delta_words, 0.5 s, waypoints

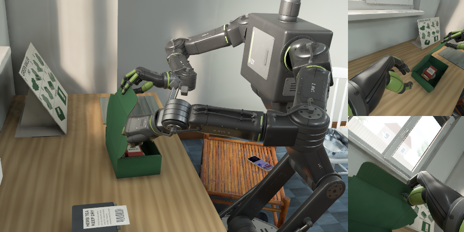R -131 488 1216, -78 61 -16, -59 -80 -12, 0, tips 15 40 123, 24 51 126, 6 53 125, -10 42 56, -22 42 51. L -50 515 957, 9 77 63, 99 0 -14, 28, tips 15 -25 125, 24 -68 125, 6 -69 126, -10 -40 66, -21 -39 60. Base. Camera 739, 3 42 91, 100 -7 0

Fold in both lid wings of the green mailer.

R right 8 down 8 away 1 tipnear 4 tipleft 20t506538476i493478488m499482488r500500500l500500500 L right 0 tipaway 0 open 1t500500500i500499501m500500500r500500499l500500500
